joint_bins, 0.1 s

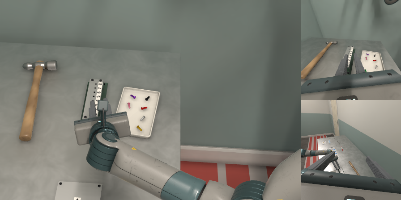R joints 53 36 15 103 85 -107 166, 639 -360 1310, 55 72 -43, 77 -63 -7, 128. L joints 35 8 -37 71 -93 61 -62, 650 -127 877, 5 -93 -37, -99 -10 11, 24. Torso joints 785. Camera 633 815 1839, -9 -70 -71, -100 9 4

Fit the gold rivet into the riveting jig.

128 128 128 128 128 128 128 255 132 130 121 137 117 134 150 47 128
